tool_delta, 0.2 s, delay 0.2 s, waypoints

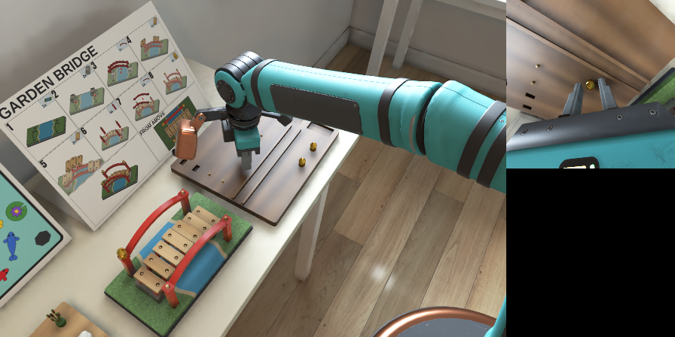R -23 748 618, -1 100 -1, 18 -1 -98, 29. Camera 786, -1 79 62, 100 1 0

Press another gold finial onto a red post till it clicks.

R500500503500500500471
